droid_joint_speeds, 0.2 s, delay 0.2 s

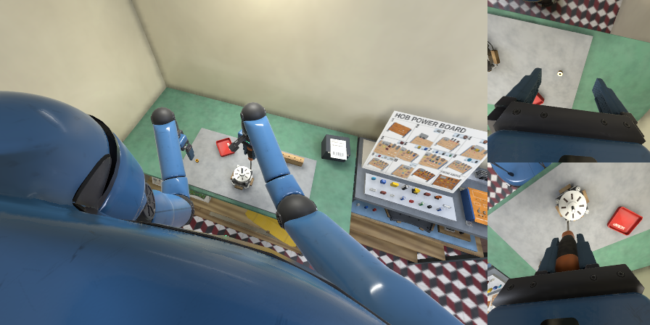R joints -44 40 61 0 -102 55, 498 188 221, 0 0 -100, 19 98 0, 30. L joints 40 11 99 0 -109 -34, 399 480 165, 0 0 -100, -10 99 0, 94. Torso joints 803. Base. Head 25 60. Camera 89 28 912, 45 21 -87, 43 -90 0

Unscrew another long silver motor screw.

[0.00, -0.01, 0.03, 0.01, -0.02, -2.17, 0.74, 0.00, 0.00, 0.00, 0.00, 0.00, 0.00, 0.00, 0.000, 0.000, 0.000, 0.00, 0.00, 0.00]
